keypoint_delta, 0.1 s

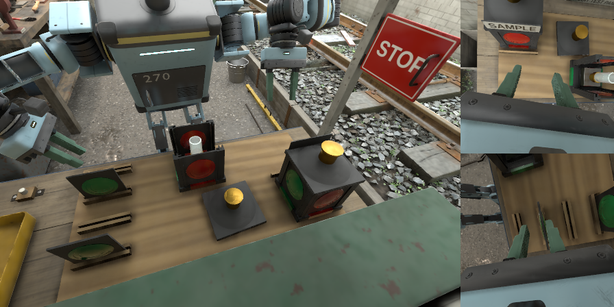R -352 381 332, 44 88 16, 28 3 -96, 30. L 155 317 517, 6 87 -50, -99 0 -12, 55. Base. Camera 578, 3 73 68, 100 -3 0

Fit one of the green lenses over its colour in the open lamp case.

R488516489498500501499501501 L500500500 B500500500
